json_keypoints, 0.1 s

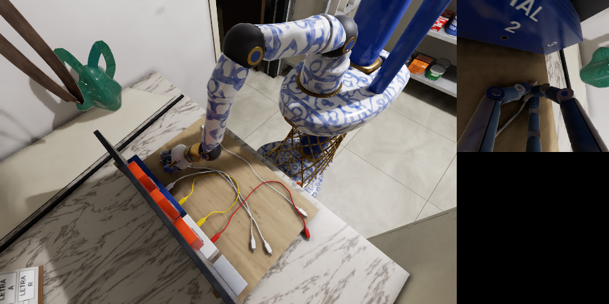R 656 -192 34, 51 -63 -58, -48 -77 41, 5, tips 0 -13 145, 4 2 141, -10 9 145. Base. Camera 678 315 772, -28 -44 -85, -79 61 -6
{"arm": {"points": [594.2, -116.9, 104.2, 661.8, -182.7, 29.0, 649.8, -201.9, 39.1], "thumb": [0.0, -12.8, 145.2], "index": [4.2, 2.4, 141.1], "middle": [-10.5, 8.7, 145.4]}, "base": [0.0, 0.0, 0.000]}

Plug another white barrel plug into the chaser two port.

{"arm": {"points": [589.6, -116.6, 120.7, 661.4, -179.0, 46.9, 653.2, -195.2, 55.3], "thumb": [0.0, -4.4, 140.8], "index": [1.3, 0.9, 139.5], "middle": [-0.4, -2.3, 138.4]}, "base": [0.1, -0.1, 0.000]}
